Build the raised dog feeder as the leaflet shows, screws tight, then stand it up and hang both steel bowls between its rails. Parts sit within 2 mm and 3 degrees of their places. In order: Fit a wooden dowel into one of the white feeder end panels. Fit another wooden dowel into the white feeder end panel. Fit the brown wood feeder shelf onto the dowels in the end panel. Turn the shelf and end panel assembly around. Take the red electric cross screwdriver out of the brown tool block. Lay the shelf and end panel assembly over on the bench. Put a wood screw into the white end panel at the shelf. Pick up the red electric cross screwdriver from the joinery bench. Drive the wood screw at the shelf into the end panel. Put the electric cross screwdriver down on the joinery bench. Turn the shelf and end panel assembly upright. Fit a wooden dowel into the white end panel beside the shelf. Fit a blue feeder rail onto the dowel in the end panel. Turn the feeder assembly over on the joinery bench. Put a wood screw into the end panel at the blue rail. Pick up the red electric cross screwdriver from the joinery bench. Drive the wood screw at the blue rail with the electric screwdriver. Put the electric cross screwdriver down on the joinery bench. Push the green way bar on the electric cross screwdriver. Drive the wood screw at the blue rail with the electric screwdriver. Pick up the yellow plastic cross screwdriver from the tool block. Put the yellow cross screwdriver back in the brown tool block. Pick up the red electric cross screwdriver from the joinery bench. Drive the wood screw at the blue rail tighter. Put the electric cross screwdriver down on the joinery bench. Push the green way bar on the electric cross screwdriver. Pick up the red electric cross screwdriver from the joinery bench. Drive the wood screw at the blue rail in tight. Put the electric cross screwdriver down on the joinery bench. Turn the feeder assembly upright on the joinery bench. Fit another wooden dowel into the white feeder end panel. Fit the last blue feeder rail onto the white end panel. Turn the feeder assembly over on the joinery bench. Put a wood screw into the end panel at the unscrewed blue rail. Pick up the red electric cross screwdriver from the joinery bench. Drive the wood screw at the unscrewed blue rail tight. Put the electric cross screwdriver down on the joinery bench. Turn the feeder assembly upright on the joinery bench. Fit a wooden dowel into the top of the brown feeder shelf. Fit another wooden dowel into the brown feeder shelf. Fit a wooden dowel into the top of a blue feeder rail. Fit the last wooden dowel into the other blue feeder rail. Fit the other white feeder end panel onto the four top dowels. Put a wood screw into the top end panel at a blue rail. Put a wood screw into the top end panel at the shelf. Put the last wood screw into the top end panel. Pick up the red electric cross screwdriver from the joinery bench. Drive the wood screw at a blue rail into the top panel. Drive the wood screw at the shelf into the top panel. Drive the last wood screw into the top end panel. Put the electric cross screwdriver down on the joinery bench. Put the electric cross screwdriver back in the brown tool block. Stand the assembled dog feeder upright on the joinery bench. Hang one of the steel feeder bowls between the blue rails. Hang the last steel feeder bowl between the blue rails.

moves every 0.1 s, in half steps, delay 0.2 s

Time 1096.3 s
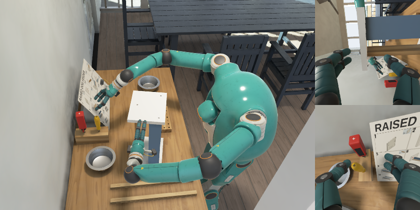C543 R424758533431568475486522597079t500451646i512548646m488547646e518721597 L488732458510501600489599500078t500548645i512453647m488453647e551703393

R559484566462508461500 L512532486504500536500
R565498534462508461500 L515536487504500542500
R571506515463510460500 L518542487503500548500
R574510506465508459500 L516544488504500549500
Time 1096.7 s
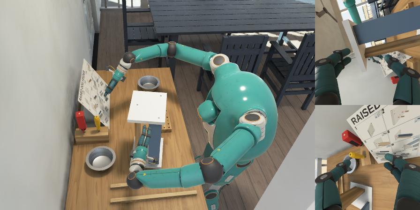C543 R436753550449575457502550586080t500451646i512548646m488548646e528719614 L490738454509501600466594503080t500549646i512452647m488452647e552707390

R574514503465510459500 L517544490505500551500e510524490
R570516498463510460500 L515540494504498546500e508520491
R565518494464512457500 L515536497504498542500
R561520492464512457500 L512532499503500538500
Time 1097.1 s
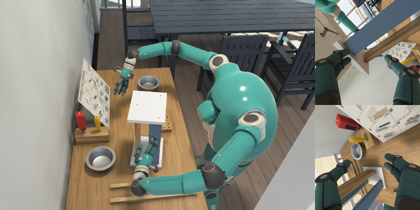C543 R452756551467574441526567569080t500451646i512548646m488548646e535721623 L494747452509501600434575505080t500549646i512452647m488452647e555712388

R558524487466514458500 L511532502502500533500
R555524490468514459500 L510532503502500530500
R555522490466514460500 L511530502502500530500
R556522489465514459500 L512530503504500532500
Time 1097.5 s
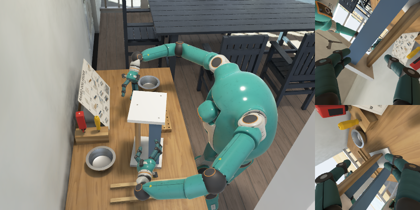C543 R466760548482564425553570547080t500451646i512548646m488548646e541726628 L497755452508501600416555506080t500549646i512452647m488452647e557717386

R557522486466512458500 L511528505504498532500
R557522483468512459500 L511528505502498530500
R559524479465512459500 L511528505503500528500
R563522471465512459500 L509524508501500522500
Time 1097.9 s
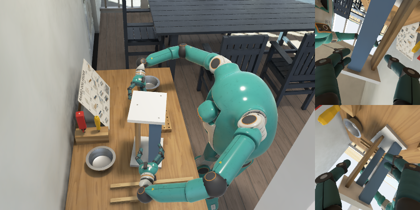C543 R478764546491548412577559524080t500451646i512548646m488548646e548732632 L499761453507501600406533506080t500549646i512452647m488452647e558722386

R564522463466510458500 L505520511500500517500
R567520456465508459500 L505516511502500516500e498506501
R570522454464506457500 L506518508501500514500e498506501
R564520458466506460500 L505516511501500514500e501508502
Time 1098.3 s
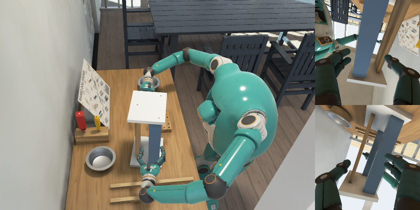C543 R492768539495526404594535504080t500451646i512548646m488548646e557741635 L501766455507501600402517507080t500549646i512452647m488452647e559725385

R554514463472506466500 L505514511501500514500
R543512471479504475500 L505518511501500514500
R530510480485502483500 L505518511502500513500
R515506489493502490500 L504512509502500509500
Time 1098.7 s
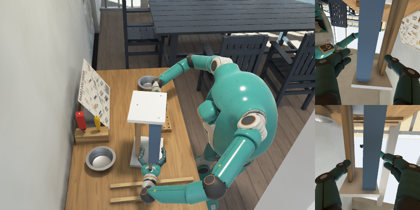C543 R505771530494505400600507495080t500451646i512548646m488548646e565753634 L502769457507501600400506507080t500549646i512452647m488452647e559727386

R508504494495502494500 L502506506499500506500
R505500496
hold
R500500500
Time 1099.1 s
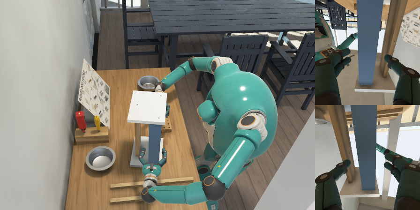C543 R508772528493499400600500493080t500451646i512548646m488548646e569757633 L503772459507501600400500507080t500549646i512452647m488452647e559729386

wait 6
L500498500
L502496499
hold
hold
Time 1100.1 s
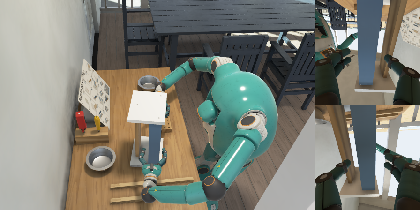C543 R508772528493499400600500493080t500451646i512548646m488548646e569757633 L503771458507501600400500507080t500549646i512452647m488452647e559729386

R499500498
R497500492 L500504507503498500500
R495502484 L501508514
R495502469 L501510529
R492500456500500503500 L504510542502500499500
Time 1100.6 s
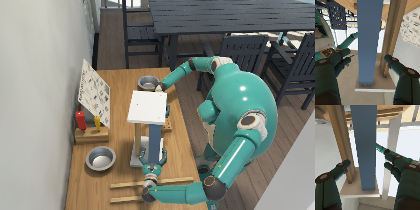C543 R508772527493499400600500493080t500451646i512548646m488548646e568757633 L503771459507501600400500507080t500549646i512452647m488452647e559729386

R494500452 L504508546
R496500458500500500500 L504504542
R498500470 L502498530
R498500484 L500498517
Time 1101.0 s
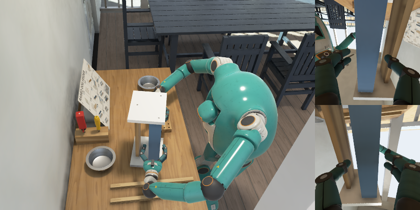C543 R507772519493499400600501493080t500451646i512548646m488548646e564760628 L504773467506499600400500506080t500549646i512452647m488452647e558732388

R498500494 L500500507
hold
hold
hold
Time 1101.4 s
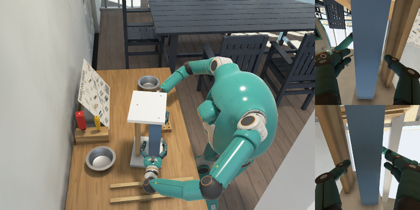C543 R506772514493499400600501493080t500451646i512548646m488548646e561761626 L504773471506499600400500506080t500549646i512452647m488452647e557732388

Rt500506500i500495500m500494500 Lt500495500i500504500m500505500
hold
Ri500495500 Li500504500
Rt500503500i500495500m500495500 Lt500497500i500505500m500505500
Rt500504500i500495500m500495500 Lm500505500
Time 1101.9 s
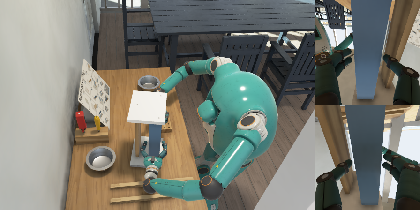C543 R506772514493499400600501493071t500456646i512544646m488543646e561761626 L504773471506499600400500506073t500545646i512455647m488456647e557732388

Rt500504500i500495500m500495500 Lt500496500i500505500m500505500
Rt500505500i500495500m500495500 Lt500495500i500505500m500505500
Rt500505500i500495500m500495500 Lt500495500i500505500m500505500
Rt500505500i500495500m500500501 Lt500495500i500505500m500505500
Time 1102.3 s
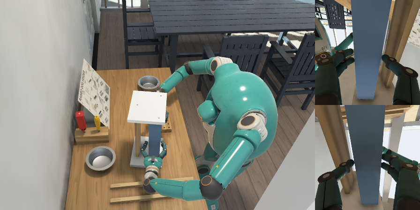C543 R506772514493499400600501493061t500460646i512539646m488538646e561761626 L504773471506499600400500506065t500542646i512460647m488461647e557732388

R500500500t500501500i500499500 Lt500495500i500505500m500505500
Rt500515497i500489498m500488498 Lt500501500i500505500m500500499
Rt500530490i500476494m500475494 Lt500485497i500511498m500511498
Rt500541483i500467490m500467490 Lt500470491i500523494m500523494
Ri500468491m500469491 Lt500458483i500532490m500533490
Rt500540483i500466490m500467490 Lt500460484
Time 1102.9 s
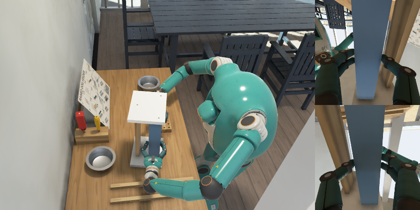C543 R506772514493499400600501493053t500465645i512536646m488536646e561761626 L504773471506499600400500506055t500537645i512465647m488465646e557732388

Lt500459484i500533490m500533490
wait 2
R501492502 L499492498
R500482500 L499482498
R496462501500500493500 L497464500500498493500e501470492
R488444504497498482500 L493444500500496483500
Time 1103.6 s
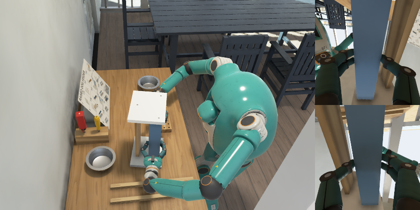C543 R506772514493499400600500493053t500465645i512536646m488535646e561761627 L504773471507500600400501507053t500536645i512465647m488466646e557732388

R479434505496496468500 L485434503499496468500
R470440507497496455500 L480438503500494456500
R465454506498496450500 L478452504499494448500
R468470506498494447500 L480470503500494446500
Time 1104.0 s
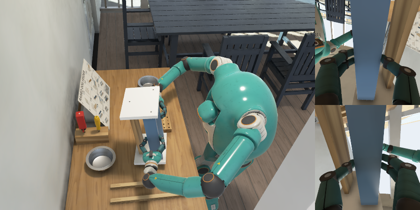C543 R502760515496499400597477496053t500465645i512536646m488535646e554751629 L501761472503500600403524503053t500536645i512465647m488466646e557723387

R473488507500494446500 L484488505500492446500
R477502509500494446500 L489502505500492446500e492486506
R484512509501496444500 L496512505501494444500e492490506
R492516509501496444500 L502516506501494444500e495494504
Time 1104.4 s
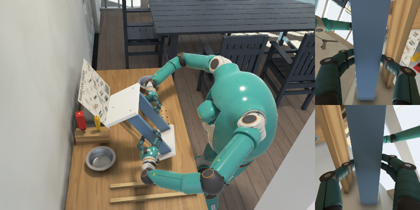C543 R496757516500499400582443501053t500465645i512535646m488535646e549746628 L497758473499500600418558499053t500536645i512466647m488466646e556720387

R500522510503494446500 L512520506503492446500e502498499
R507528510503494446500 L520526507503492446500e505502496
R514544509504494445500 L528544507504494445500e503514498
R520564510505494446500 L532564506504494445500e501526502
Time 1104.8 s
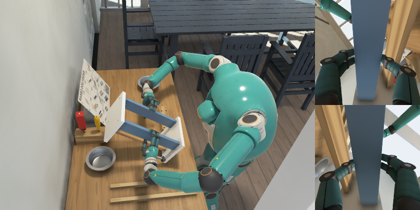C543 R495761517505499400551414503053t500465645i512535646m488535646e545743626 L498762475493500600450586497053t500537645i512466647m488467646e555718388

R524578509505494449500 L535578507504494448500e501536504
R526580508504496455500 L536578506504494455500e500542507
R523570508504496468500 L530570503504496468500e499540508
R515554507504498482500i500469491m500469491 L520554503501498482500
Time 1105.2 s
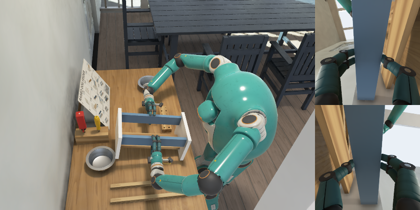C543 R499775519510500400513401502053t500464645i512534646m488534646e544745624 L504777476489500599488599498053t500537645i512467647m488467646e555723388

R507534502502500493500 L510534500
R504524502 L506522498
R502514503 L503512498
R501508502 L502510499500500500500
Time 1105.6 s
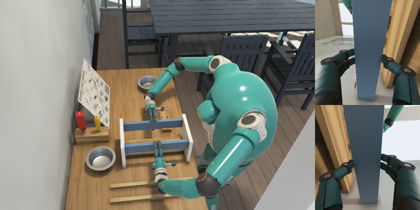C543 R502787519511500401500400500053t500464645i512534646m488534646e545751621 L507788477487501599500600499053t500537645i512467647m488467646e555731390

R501508502
hold
hold
R501510502t500522495i500483497m500483497 L502510499t500478494i500517496m500517496
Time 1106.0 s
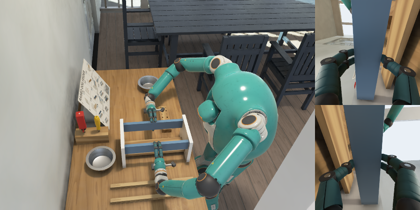C543 R502787519511499401500400501053t500465645i512535646m488535647e545751620 L507788477487500599500600500053t500536645i512466647m488466646e555732391

Rt500499500i500499500m500499500 Lt500501500i500501500m500501500
Rt500498500i500501500m500501500 Lt500502500i500499500m500499500
R501506502t500496500i500501500m500501500 Lt500504500i500499500m500499500
Rt500495500i500501500m500501500 Lt500505500i500499500m500499500
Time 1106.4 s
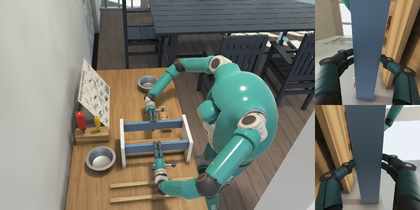C543 R502788519511499401500400501056t500465645i512538647m488538647e545752620 L507789477487500599500600500056t500536645i512463647m488463647e555732391

Rt500492501i500505500m500505500 Lt500508501i500494500m500495500
Rt500490501i500509500m500509500 Lt500510501i500490500m500490500
Ri500510499m500510499 Li500490499m500490499
Rt500495500i500505500m500505499 Li500495499m500495500
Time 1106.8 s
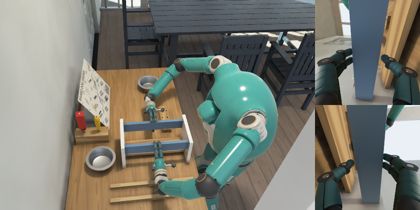C543 R502788520511500401500400500068t500458645i512543647m488543647e545752621 L507789477487500599500600500068t500543645i512458647m488458647e555733391

Ri500501500m500501500 Li500499500m500499500
Li500501500m500501500
Rm500499500
Ri500499500m500499500 L500500497i500501500
R500500503
R499500516 L502500486
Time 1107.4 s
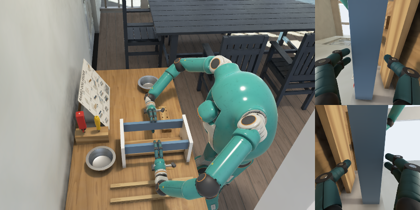C543 R502789520511500401500400500080t500451645i512549647m488549647e545752621 L507790477487501599500600499080t500549646i512452647m488452646e555733391

R496500532 L505500469
R496498538 L504498462
R496498535 L504498465
R498500524 L502500476
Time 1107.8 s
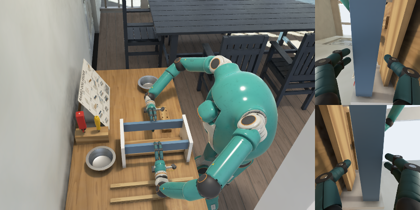C543 R501789523511500401501400500080t500451645i512548647m488548647e546751622 L508790473487501599500600499080t500549646i512452647m488452646e556732390

R498500511 L502502489
hold
hold
hold
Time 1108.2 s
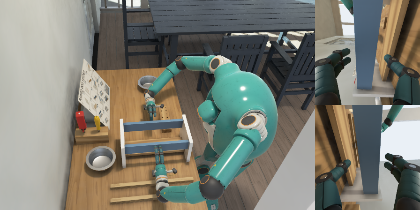C543 R501789528511500401501400500080t500451645i512548647m488548647e547750624 L509790468487501599500600499080t500549646i512452647m488452646e558731388

R500498517503502500500t500507500i500492500m500492500 L491496492497498500500t500493500i500508500m500509500
R500494540507504500500t500511500i500488500m500488500 L479492478493496498500t500489500i500512500m500512500
R500486574513506498500i500488500m500488500 L465486459489494495500i500512500m500512500
R502482600520508497500t500509500i500495500m500495500e529428553 L454482444485492493500t500491500i500505500m500505500
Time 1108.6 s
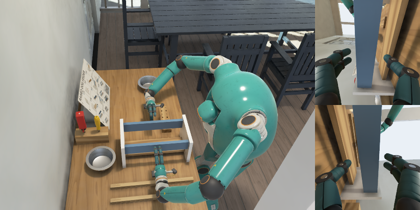C543 R501788531510502400501400498073t500455646i512545647m488545647e547749625 L507789467486502599501600498073t500545646i512456647m488456646e558731388

R500480614523508498500t500504500i500495500m500495500e533418552 L447480437482492493500t500496500i500505500m500505500
R499480617522508496500t500501500i500499500m500499500e535422544 L443480433480490493500t500499500i500501500m500501500
R500480622522510496500t500508499i500492499m500492499 L440480432480490493500t500492498i500508499m500508499e490456503
R499478620522510496500t500502500i500498500m500498500 L443480433480490493500t500498500i500502500m500502500
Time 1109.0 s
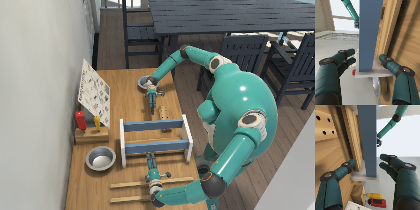C543 R500785553504517401498401483054t500464646i512536647m488536647e554735635 L497786454481514597506599487054t500536646i512464647m488465646e558724386

R500478622523510498500t500509498i500493499m500493499 L441478434481490491500t500491498i500506499m500506499
R500480622525510497500t500498500i500501500m500501500 L441480434481488491500t500502500i500499500m500498500
R500486619524508495500 L446486450480488493500
R502494620524510495500 L445492466478488491500m500497501
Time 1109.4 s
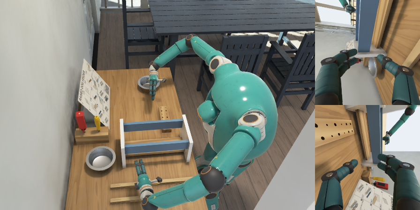C543 R500781579497533406494406467043t500470645i512531646m488530646e562720642 L484782439475530592514595473044t500530645i512469646m488469646e555716387

R503508619525510497500 L448506493476488491500t500502501
R506518620526510498500 L450514517476488491500
R506522620526510498500 L454520532476486491500
R506524620526512495500 L453520534473486490500
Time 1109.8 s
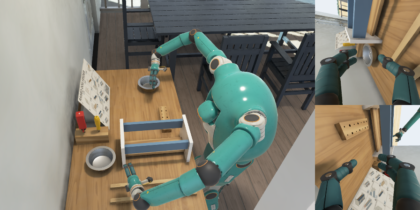C543 R500781605491550414488414451049t500466645i512533646m488532646e567712644 L473782434470546583523588459050t500534645i512468646m488467647e551711391

R506526617526512495500 L456522535473486490500
R506526617526512495500 L453522534475486489500
R505526615528510497500 L455522533476486491500e465490553
R505526615528510497500 L454522536476486491500e466496555
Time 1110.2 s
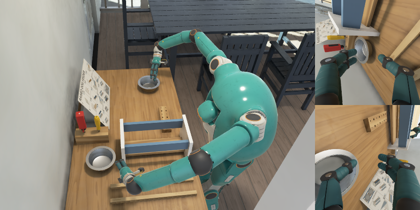C543 R502788635485568428480427435049t500466645i512533646m488533646e568713644 L461788442466565568535576445050t500534646i512468646m488467647e542706402

R505522605525510497500 L458522534476488491500e467500556
R505522591520510497500 L462524530477488489500e468504558
R503516568516508498500 L466512525481490494500e475504551
R502510546512504499500 L473510520485492496500e482506540
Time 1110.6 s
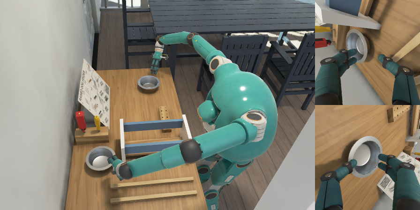C543 R503793656482579441474438426049t500466645i512533646m488533646e565718643 L453792448466577554545564437050t500534646i512468646m488467647e536706411

R502506526507502500500 L484510512490494497500e487508527
R499504513 L492508506495496496500e493508515
R498500504502500499500 L496500501
hold
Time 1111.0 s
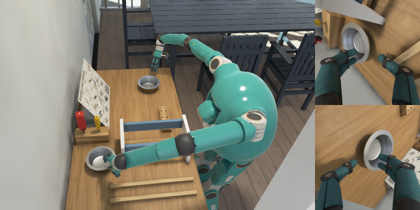C543 R503795665481583447472444422049t500466645i512533646m488533646e560724641 L448795451466583545550556434050t500534646i512468646m488467647e532708420

hold
hold
L498498501
hold
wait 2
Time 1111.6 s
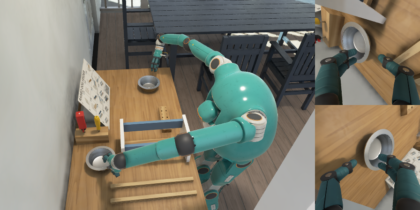C543 R503795665482583447471444422049t500466645i512533646m488533646e559725640 L448795451466583544551556434050t500534646i512468646m488467647e532708421

L498510504
L493520508
L489538515
L483546520
L481554524498502501500
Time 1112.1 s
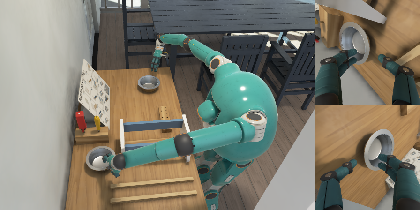C543 R503795665482583448471444422049t500466645i512533646m488533646e559725640 L447797452466583544551556434050t500534646i512468646m488467647e531711422

L479548523
L485540521
L489528515
L492518509
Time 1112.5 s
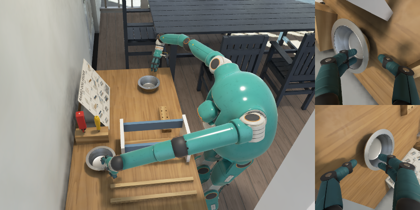C543 R503795665482583448471444422049t500466645i512533646m488533646e559725640 L443808457467583544550555433050t500534646i512468646m488467647e530725431

L496512505
hold
hold
L499500498
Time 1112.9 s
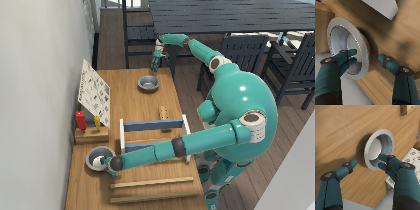C543 R503795665482583448471444422049t500466645i512533646m488533646e559725640 L442812459466583544550555433050t500534646i512468646m488467647e530735438

hold
hold
Lt500495500i500504500m500504500
Lm500505500
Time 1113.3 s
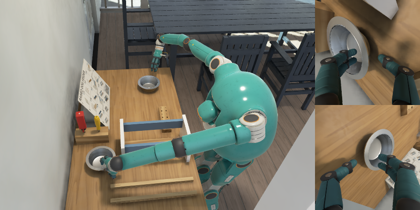C543 R503795665482583447471444422049t500466645i512533646m488533646e559725640 L441812459466583544550555433050t500534646i512468646m488467647e530735439

Lt500495500i500505500m500505500
Lt500494500i500505500m500505500
Lt500494500i500504500m500505500
Lt500494500i500504500m500505500
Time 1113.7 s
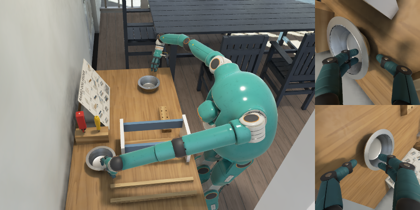C543 R503795665482583447471444422049t500466645i512533646m488533646e559725640 L441812459466583544550555433041t500529646i512472646m488471647e530735439

Lt500494500i500504500m500505500
Lt500494500i500504500m500505500
Lt500494500i500504500m500505500
Lt500494500i500504501m500505500
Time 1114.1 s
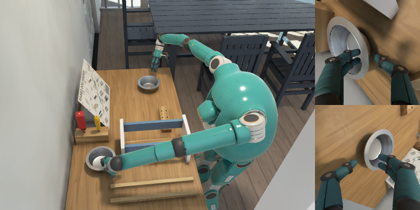C543 R503795665482583447471444422049t500466645i512533646m488533646e559725640 L441812459466583544550555433028t500521646i512477646m488477647e530735439

Lt500494500i500504501m500505500
Lt500494500i500505500m500505500
Lt500494500i500506500m500505500
Lt500494500i500506500m500505500
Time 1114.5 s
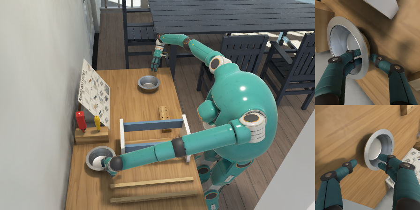C543 R503795665482583447471444422049t500466645i512533646m488533646e559725640 L441812459466583544550555433015t500514646i512481647m488483647e530735439

Lt500494500i500506500m500506500
Li500506500m500501500
Li500507499
Lt500486493i500512495m500512495
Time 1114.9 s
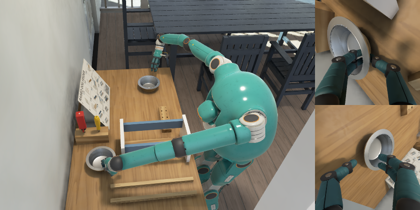C543 R503795665482583447471444422049t500466645i512533646m488533646e559725640 L441812459466583544550555433003t500507646i512487648m488487647e530735439

Lt500474483i500522489m500523489
Lt500465473i500530482m500530483
Lt500467474
Lt500467475m500530484
L500492500
